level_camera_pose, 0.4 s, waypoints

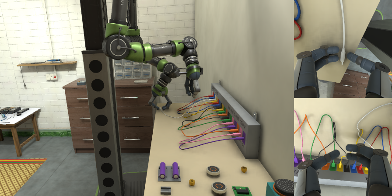R 200 292 1025, 0 100 0, -17 0 99, 13, tips 0 -16 130, 12 15 131, -12 15 131. L 58 425 1241, 1 100 0, -99 1 -12, 17, tips 0 17 128, 12 -17 131, -12 -17 131. Base. Camera 1225, -1 27 96, 100 5 0
R550573506500600500483500599013t500500500i500500500m500500500 L515606560501600500401501488017t500500500i500500500m500500500 B500500500

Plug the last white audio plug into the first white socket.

R550573506500600501484499599014 L515607560512599501401512488005t500495502i500508500m500508500
